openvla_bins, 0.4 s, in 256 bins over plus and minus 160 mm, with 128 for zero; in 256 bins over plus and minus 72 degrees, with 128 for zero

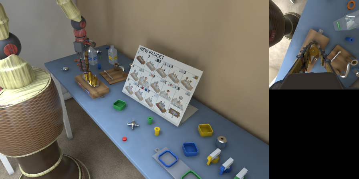R -304 -139 1361, 0 81 59, 37 -55 75, 32. Base. Camera 809, 0 -81 -59

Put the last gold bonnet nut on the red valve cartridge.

128 138 136 128 128 128 44 128 128 128
